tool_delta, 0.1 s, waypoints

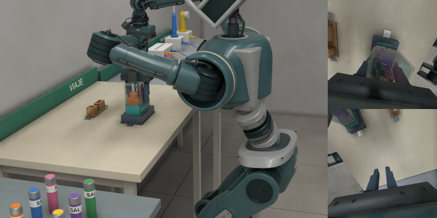R -101 433 1913, 1 100 0, -89 1 45, 19. L -111 545 1687, 0 100 0, 95 0 -32, 55. Base. Camera 617, -1 33 94, 100 3 0

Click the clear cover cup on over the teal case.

R500500500 L500500495499500501495 B500500500
